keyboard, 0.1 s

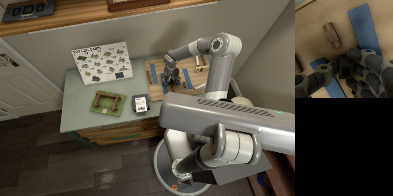R 115 1091 691, 6 100 -2, -94 6 33, 19, tips 0 -19 174, 30 15 176, 0 23 179, -30 15 176. Base. Camera 1137, -7 89 45, 100 7 0

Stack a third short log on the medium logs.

> a1 r7 s1 x15 thumb 0 -2 1 middle 0 2 0
